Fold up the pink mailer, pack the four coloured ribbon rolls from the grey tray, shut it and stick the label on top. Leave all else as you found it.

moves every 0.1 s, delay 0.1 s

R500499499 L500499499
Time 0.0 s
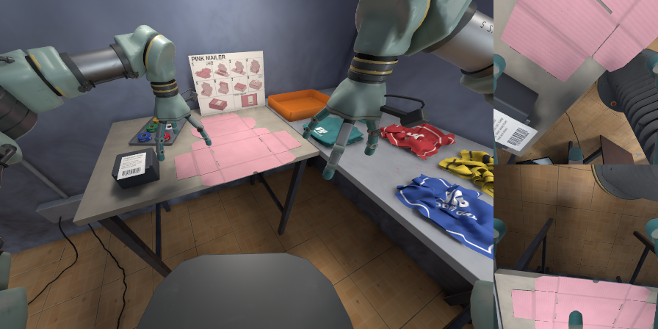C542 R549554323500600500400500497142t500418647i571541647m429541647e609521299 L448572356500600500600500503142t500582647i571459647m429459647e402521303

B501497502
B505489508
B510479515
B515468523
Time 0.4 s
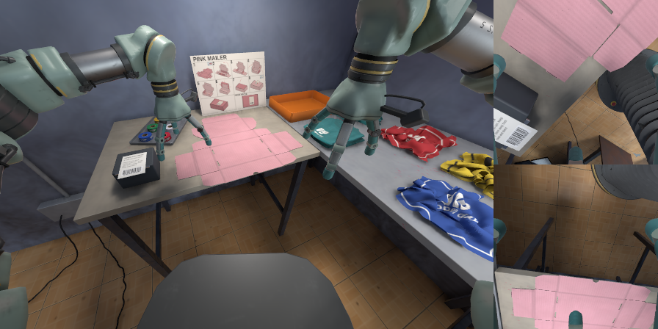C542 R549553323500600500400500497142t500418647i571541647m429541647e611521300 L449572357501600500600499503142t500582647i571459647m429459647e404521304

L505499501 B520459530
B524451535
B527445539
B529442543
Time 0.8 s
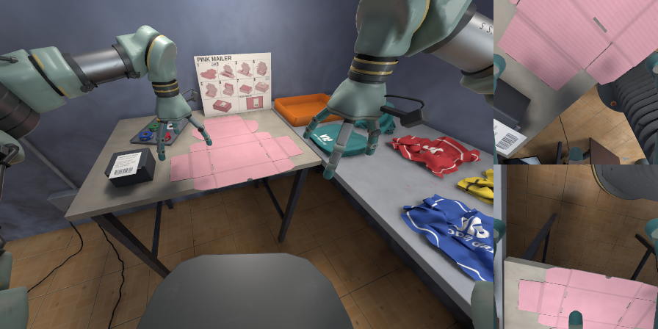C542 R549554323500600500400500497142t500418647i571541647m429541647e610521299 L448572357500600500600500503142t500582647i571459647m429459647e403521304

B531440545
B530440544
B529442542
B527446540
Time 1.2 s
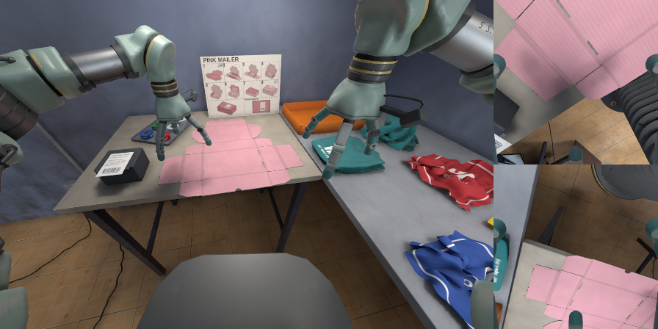C542 R549554323500600500400500497142t500418647i571541647m429541647e607521295 L448572356500600500600500503142t500582647i571459647m429459647e400521303

B524451536
R497498498 B520458530
B516467523
B511478516
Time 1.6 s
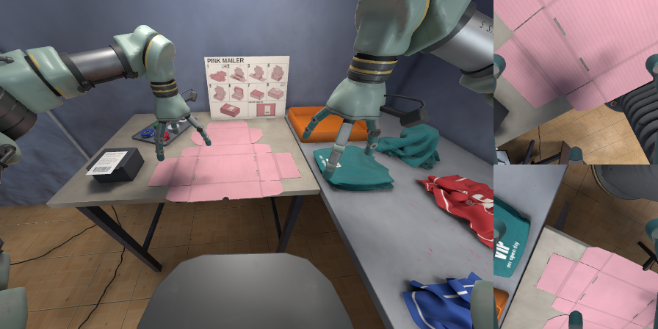C542 R548554322500600500400500497142t500418647i571541647m429541647e608521298 L448571356500600500600500503142t500582647i571459647m429459647e401521302

B505489508
hold
hold
hold
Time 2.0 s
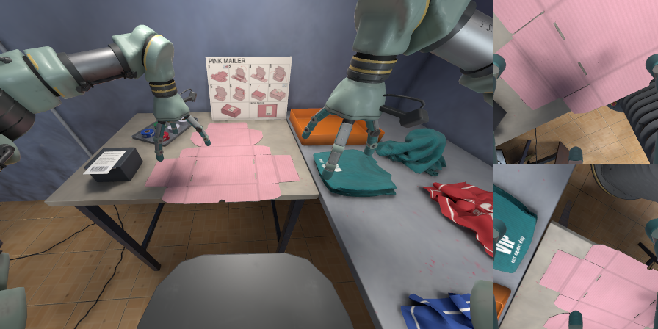C542 R548554322500600500400500497142t500418647i571541647m429541647e608521299 L448571356500600500600500503142t500582647i571459647m429459647e401521302

hold
hold
hold
hold
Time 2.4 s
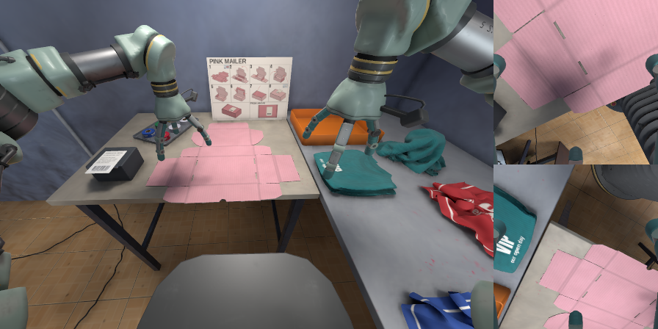C542 R549554323500600500400500497142t500418647i571541647m429541647e609521298 L448572356500600500600500503142t500582647i571459647m429459647e402521303

hold
hold
hold
hold
hold
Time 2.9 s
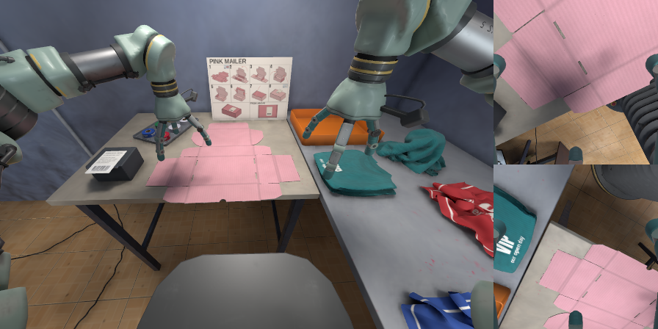C542 R549554323500600500400500497142t500418647i571541647m429541647e609521299 L448571356500600500600500503142t500582647i571459647m429459647e402521303

Lt500505497i505497497m495497497
Lt500515491i513492492m487492492
Lt500522485i520488486m480488486
Lt500522484i519489485m481489485
Li513493489m487493489
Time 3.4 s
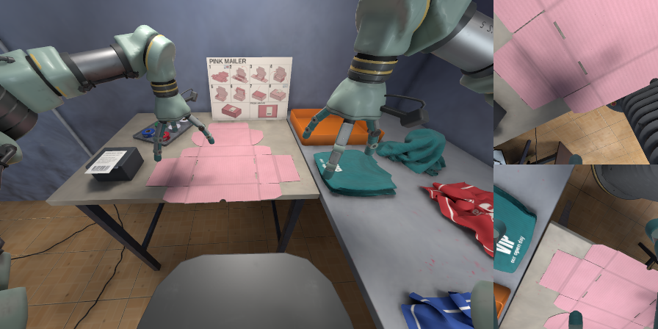C542 R549554323500600500400500497142t500418647i571541647m429541647e609521299 L448572356500600500600500503142t500596638i583452640m417452640e402521303

Lt500505495
hold
hold
R490503497502492500500t500501500i499500500m501500500 L492501507503493502500
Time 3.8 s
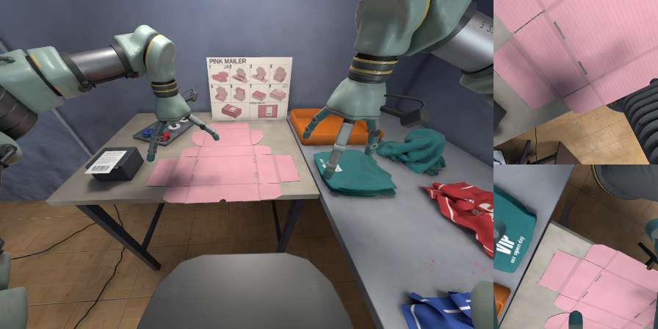C542 R549554323500600500400500497142t500418647i571541647m429541647e609521299 L448572356500600500600500503142t500609627i595445629m405445629e402521303

R480507495503484499500t500507502i491495503m509495503 L485504515505485505500
R472510493504479499500t500503500i498499500m502499500 L479507521507480506500
R471510493504479499500t500505501i493496502m507496502 L478507522508480506500
R472510493505478498500t500515503i480488504m520488504 L478507521509480506500
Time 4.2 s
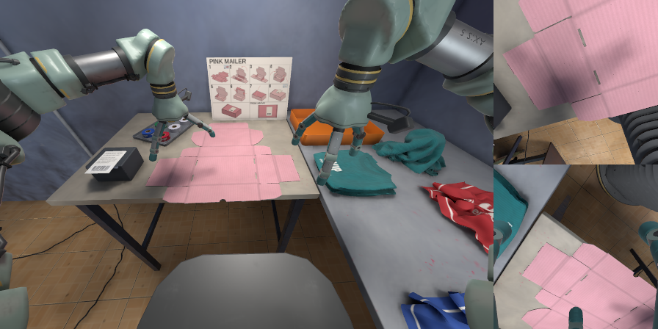C542 R542557321501600504402501478137t500423648i566538648m434538648e606522302 L443574362494600505598505521142t500609627i596445629m404445629e402521304

R473510493505478498500t500502499i499499498m501499498 L479506521509480505500
R473510493504478498500t500499498i504502497m496502497 L479506521509480505500
R473510494504479498500t500497497i506504496m494504496 L479506522510480504500
R472511494504479497500t500502499i500500498m500500498 L479507521510481504500
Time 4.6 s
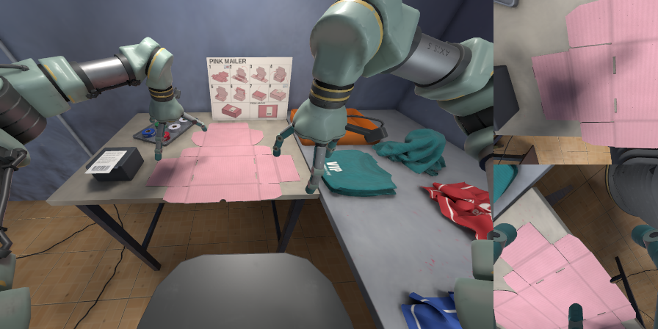C542 R530561319502599510414507449127t500428647i562536647m438536647e596522308 L433577372484598515587507549142t500609627i596445629m404445629e403524305

R472511494504479497500t500509501i490494501m510494501 L479507521511481504500
R472510493504478497500t500521501i475485501m525485501 L479507521511481504500
R473510493504478496500t500504500i499500500m501500500 L479506522512481503500
R473510493504479496500t500506500i493496500m507496500 L480506522512481502500
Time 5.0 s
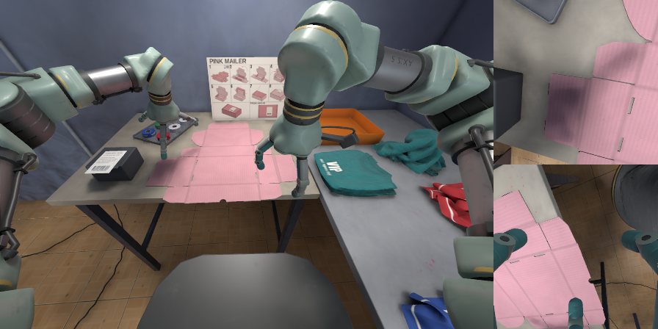C542 R521565317502599515430512430094t500442648i546527648m454527648e589522311 L426579379476595522574503567142t500609627i596445629m404445629e403526306

R473510493504479496500t500493499i508504498m492504498 L479506521512481502500
R473510494504479496500t500495499i503502499m497502499 L479507521513482502500
R473510494504479495500t500502499i497498499m503498499 L479506521514482502500
R474510494504479495500t500503499i500500499m500500499 L480506521514483501500
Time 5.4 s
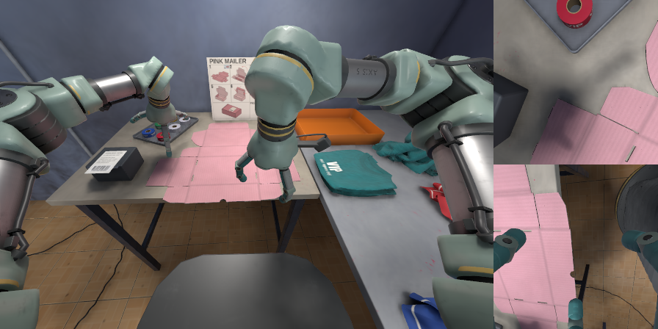C542 R510570315503598522455521413104t500438647i551529647m449529647e576521315 L417582389466589530553491584142t500609627i596445629m404445629e405531308

R473510493504479494500t500505500i499499500m501499500 L480506521514483500500
R474511493504479494500t500503500 L481508520513484500500
R473511493504479494500t500504500i498499500m502499500 L483509518512486500500
R473510494504479494500t500503500i494497500m506497500 L487512513510489500500
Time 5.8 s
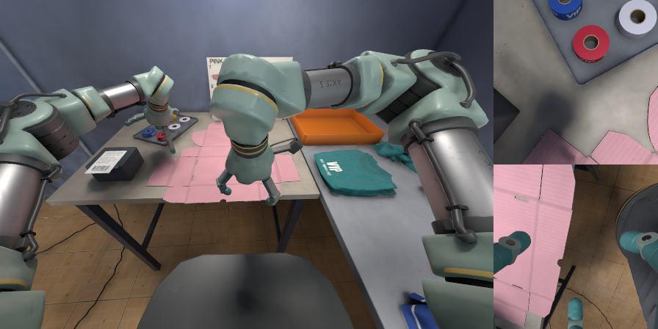C542 R500574313504596528482528406098t500443647i549528647m451528647e564519317 L409586397459584537534477591142t500609627i596445629m404445629e406537310

R473510493503479494500t500512499i483490498m517490498 L492514509508493500500
R474510493503480493500t500503500i497499500m503499500 L496518503504496500500
R476509494503481493500t500499500i499500500m501500500 L499519500
R484506496503487495500t500497500i506504500m494504500 L500513499
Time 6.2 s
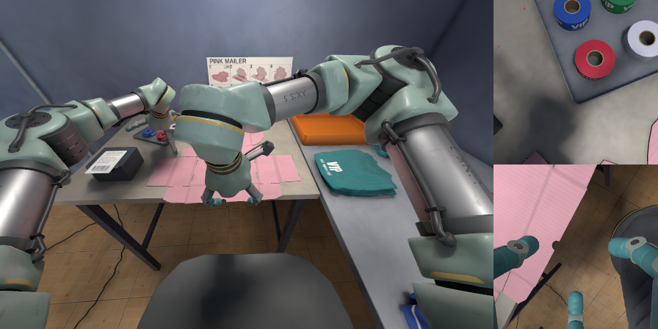C542 R490578311505594533510532406082t500448646i541524647m459524647e552518317 L407592400457581539528471591142t500609627i596445629m404445629e407542311

L501505499
Rm497501500
hold
hold
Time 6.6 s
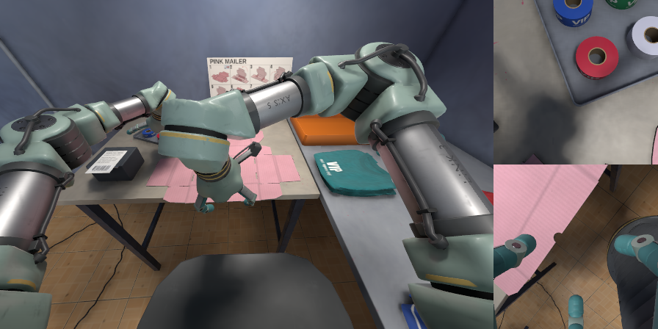C542 R488579311505594535516533407088t500448646i545526646m455526646e549517317 L406593400458582539527471592142t500609627i596445629m405445629e407542311

hold
L501502498501500502500
R501498498
Lm500500499
hold
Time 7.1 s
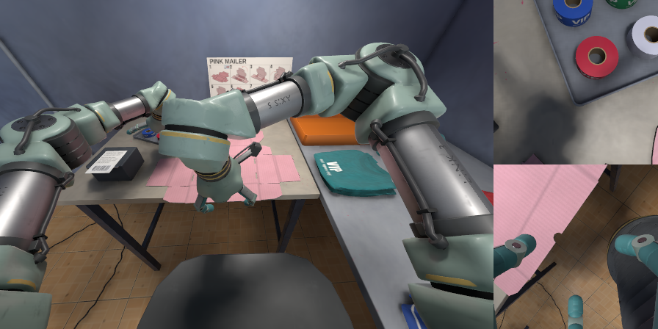C542 R488579311505594534515533407088t500448646i545526646m455526646e549517317 L406593400457582539527471592142t500609627i596445629m405445629e407542311

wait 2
Lm498499498
hold
R500500499 L503501496
R500504499501499498500 L508500491m498499498
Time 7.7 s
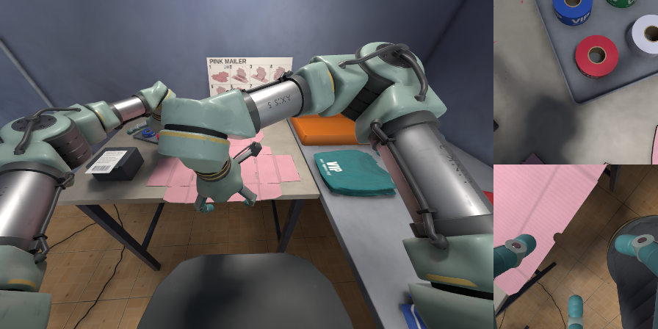C542 R488579311505594534515533407088t500448646i545526646m455526646e549517317 L407593400458582539527471592142t500609627i596445629m406446629e407542311

R499507498503498497500 L510499482501498502500e493493495
R499508498503498496500 L508499474501496502500m497498497
R498508497503498497500t500501500 L504500469501493501500
R498508498503498497500 L502500466501492501500m497497497
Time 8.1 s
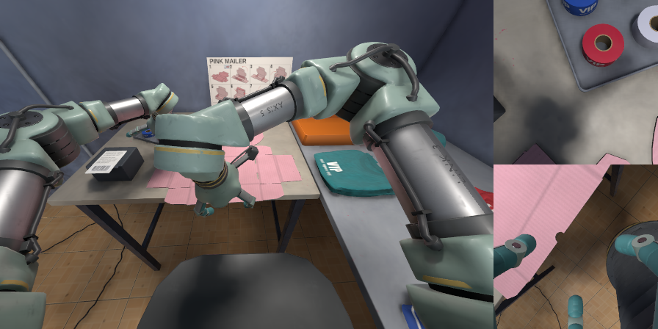C542 R487582311508592538519536408088t500448646i545526646m455526646e545517316 L409593392455581537523470593142t500609627i596445629m405446629e402539308

R498508498503498497500 L502500466500492501500
R498508498503498496500 L503500465500493501500m498497497
R499509498503499496500 L503500468499493501500
R498509498503499496500 L503500472499494501500e496489495
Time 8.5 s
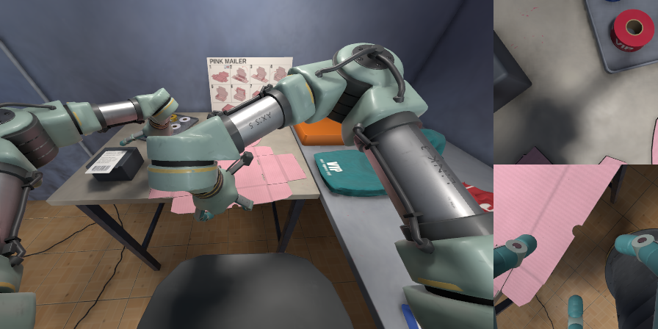C542 R486586310512590541523538410087t500448646i545526646m455526646e541517316 L410593381452581533514470594142t500609627i596445629m403444628e397536304

R498508498503498497500i500499500m501500500 L503500476499495501500e498489496
R498508498503498497500 L503500478500496501500
R499508498503498497500 L500493484500496501500
R499509498503498496500 L495482493499497500500m499499499
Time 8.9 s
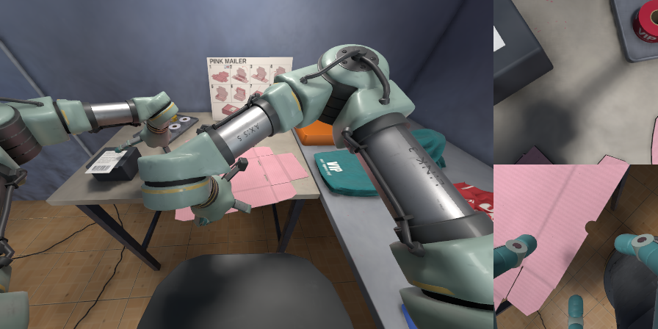C542 R486589310515588545526540412087t500448646i545525646m455526646e536518315 L410593373450581530508470595142t500609627i596445629m404444628e395532302

R498508498503498496500 L491473501499496497500
R498508498503499496500 L490473505499494493500m500501501
R498508498503499496500i499500500 L490479506498491489500
R499509498503498496500 L490485506497489487500
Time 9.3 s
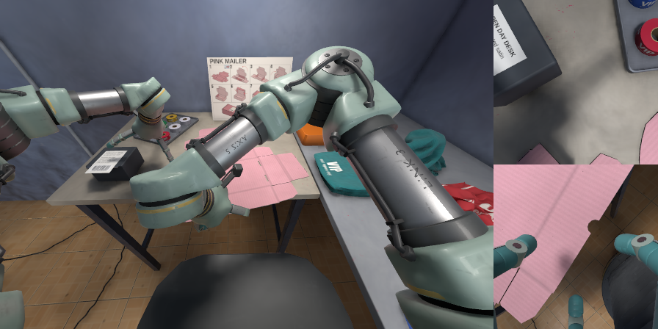C542 R485593310518586548530542414087t500448646i545525646m456526646e531518314 L407584375454585525499471596142t500609627i596445629m403444628e395529301

R498508498503498496500 L490488506496487485500m501501501
R498508498503498497500 L491490505495485485500
R498508498502499497500 L491491505495485485500
R499509498502499496500 L491491506495485485500
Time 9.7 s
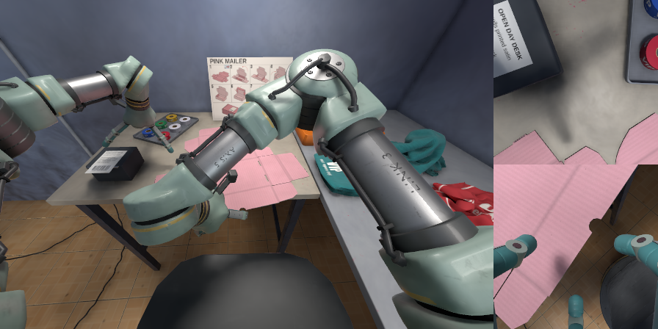C542 R484596310521583552534543417087t500448646i544526646m456526646e526519313 L403581377469594512477480595142t500609627i596445629m404445629e398529303

R499509498503499496500t500501500 L492492505496485486500
R498508498503498496500 L494494505498485487500
R498508498503498496500 L496496504501485488500
R498508497502498496500 L499498504504485488500
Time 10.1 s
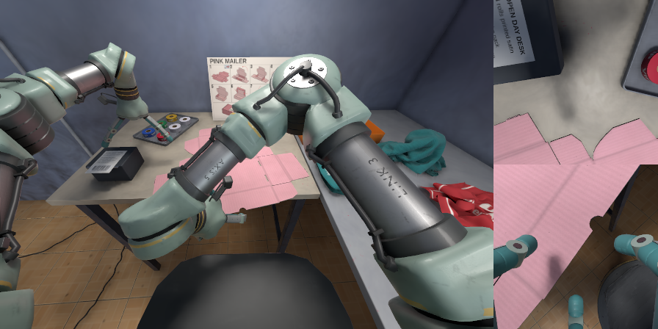C542 R483599309524580555538544419086t500449646i544526646m456526646e522520311 L401580379483598505458488590142t500609627i596445629m404445629e402529305

R499508497502499496500 L500500504506485488500
R499508498503499497500 L501502504507485488500
R498509498503499497500m501499500 L502502504507486489500
R498509498503498496500 L503502503507486489500
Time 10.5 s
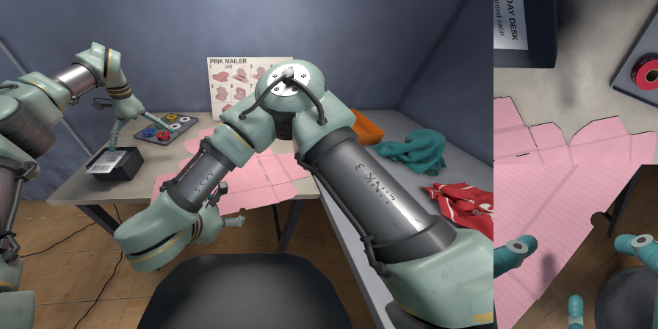C542 R482603309527577558542545421086t500449646i544526646m456526646e515522309 L401580381498599511438490578142t500609627i596445629m404445629e399533305

R499507498 L503502503507486488500
R500503499501499498500 L502501503506485487500
L502502504505486487500
L502502504505486487500
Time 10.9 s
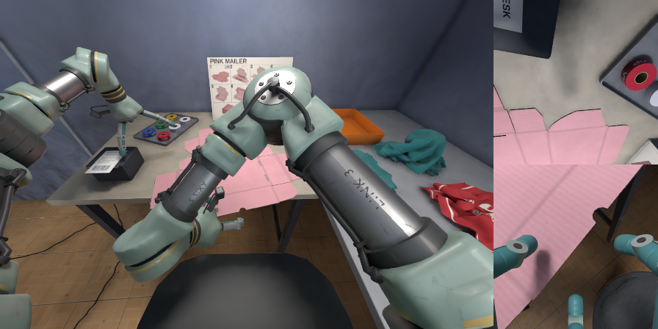C542 R482605309529575560544545422086t500449646i544526646m456525646e513524308 L402581383511597520424496564142t500609627i596445629m404445629e394537302

L502502503504489489500
hold
L502498499501498498500
hold
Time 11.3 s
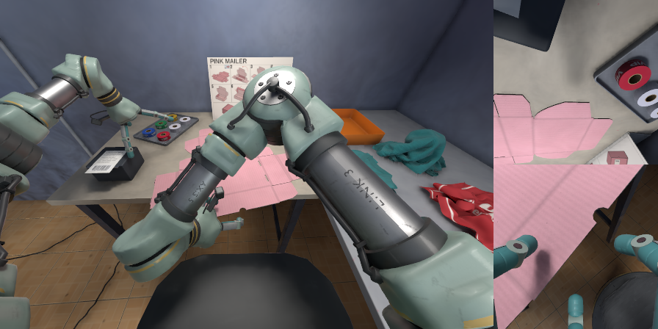C542 R482605309529575560544545422086t500449646i544526646m456525646e513524308 L403582385519595524417502556142t500609627i596445629m404445629e391540301

hold
L501498498500500500500
L501499498
hold
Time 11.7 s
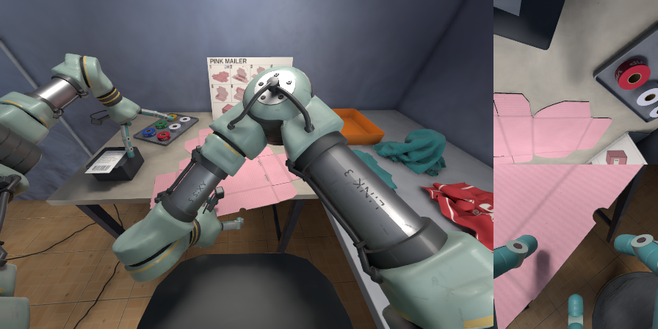C542 R482605309529575560544545422086t500449646i544526646m456525646e513524308 L403582385519595524417502556142t500609627i596445629m404445629e391540301

L502498497
L503498496
hold
hold
hold
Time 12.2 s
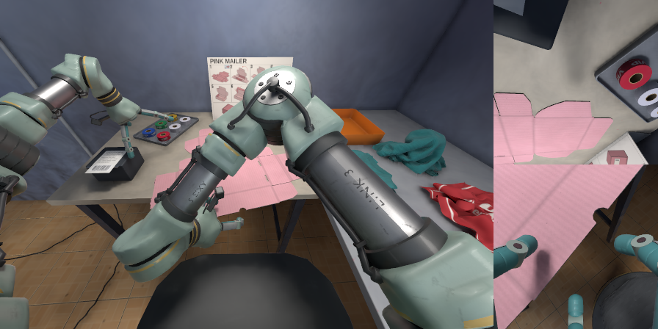C542 R482605309529575560544545422086t500449646i544526646m456525646e513524308 L403582384518595525417502556142t500609627i596445629m404445629e390540300

R500499509503498501500e504502503
R498498518506497501500e504501503
R497498522507496502500
R497498521507496502500
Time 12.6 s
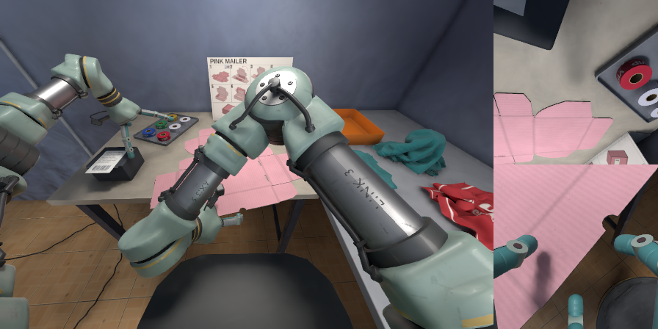C542 R481605314526572565546550426086t500449646i544526646m456525646e513524309 L403582384518595524417502556142t500609627i596445629m404445629e390540300

R496498518507496502500
R497498516506497502500
R501497511503498509500
R506494506499499515500
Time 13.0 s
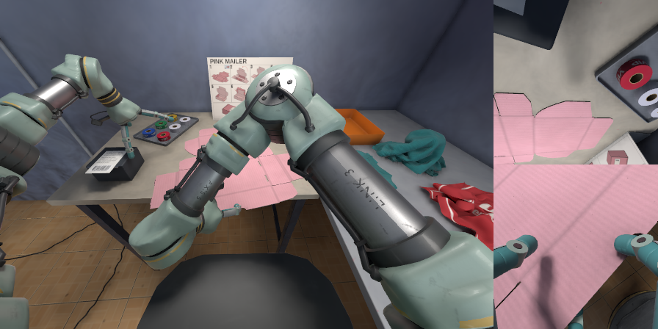C542 R479605320522568570547556432086t500449646i544526646m456525646e514523309 L403582384518595524417502556142t500609627i596445629m404445629e390540300

R508487502497500517500
R507480500496500516500
R505476500496500514500
R505475500497500513500i499501500
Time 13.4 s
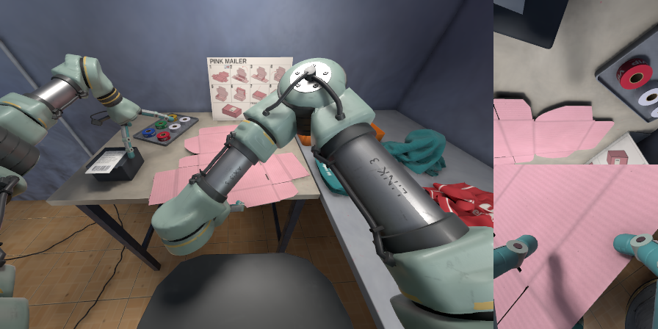C542 R481600321507573568535562430085t500449646i544524646m456526646e526522314 L403582384518595524417502556142t500609627i596445629m404445629e390540300

R506475500497500513500i498501501
R508475500497500513500
R509475501496500513500i498502501
R510476502496500513500m501498500
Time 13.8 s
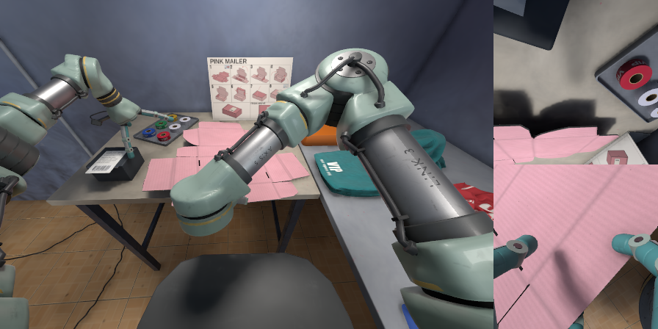C542 R483590322493577564524563427085t500449646i543523647m456526646e543519317 L403582384519595524417502556142t500609627i596445629m404445629e390540300

R510477502496500514500i499503500
R510478501497500513500i499504500
R510479501497501512500
R510481501497501511500i500505500m502497500
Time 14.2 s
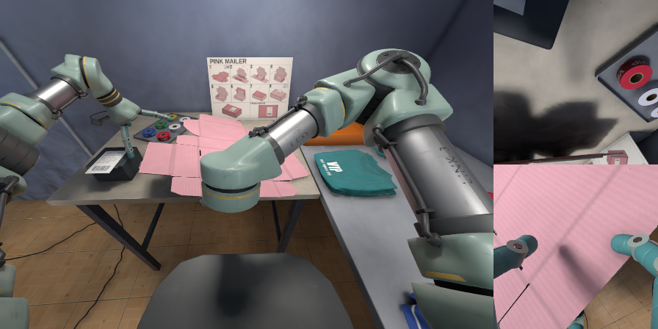C542 R486582323481577561514563424085t500449646i543523647m456526646e557519318 L403582384518595524417502556142t500609627i596445629m404445629e390540300

R510483501497500511500
R509485501497500510500i500506500
R507489501498500507500m502496501
hold
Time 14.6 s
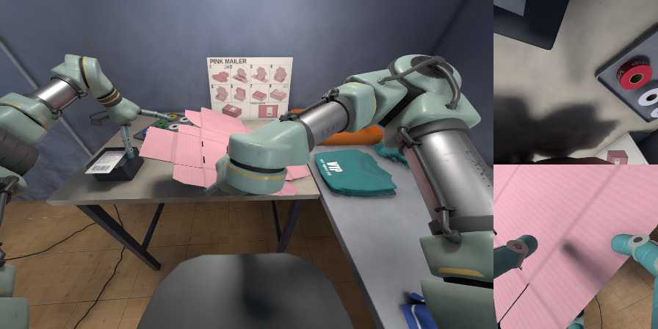C542 R488577324472577558507562422085t500449646i543523647m456526647e567521317 L403582384518595524417502556142t500609627i596445629m404445629e390540300

Ri500507500
hold
Rm503495500
Ri499507500m503495499
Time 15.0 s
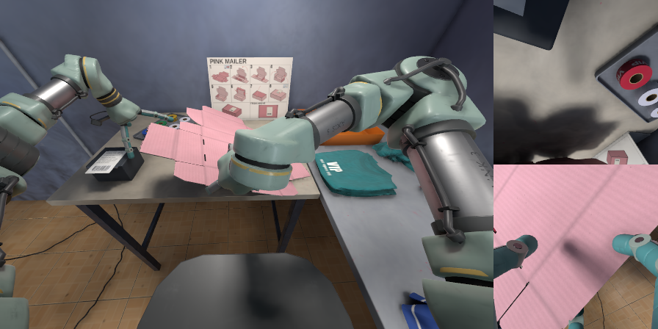C542 R489577324472576558507562422085t500449646i544524647m456526647e568521317 L403582384519595524417502556142t500609627i596445629m404445629e390540300

L504499500501500499500
L515506504503501495500
L527515509504502491500
Ri499507500m501496500 L535521513506502489500
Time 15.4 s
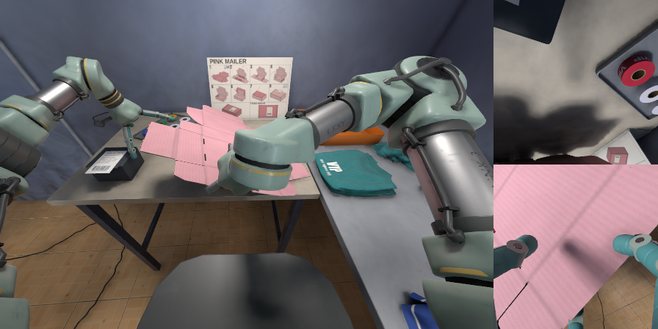C542 R489577324472576558507562422084t500449646i544525646m457525646e568521318 L405584385522594526418503557142t500609627i596445629m404445629e390541300

L537521514506502488500
L536519514505504489500
L535516513504505491500
L534514513504506493500
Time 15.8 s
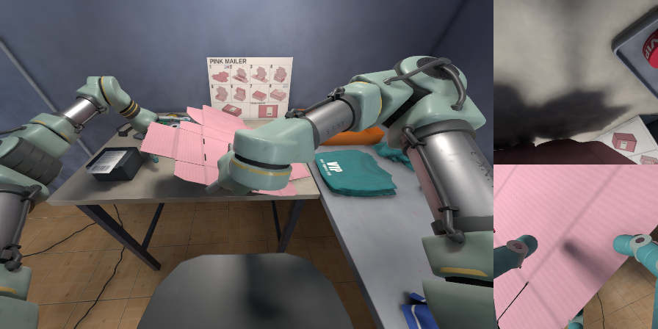C542 R489577324472576558508562422084t500449646i544525646m457525647e568521317 L421593392538587531422512561142t500609627i596445629m404445629e394551304

R500500499 L531512512504505494500
R497507498501501497500 L521508507502504496500
R492514497502501492500 L510503502
R489519496503500489500m501497500 L502499498
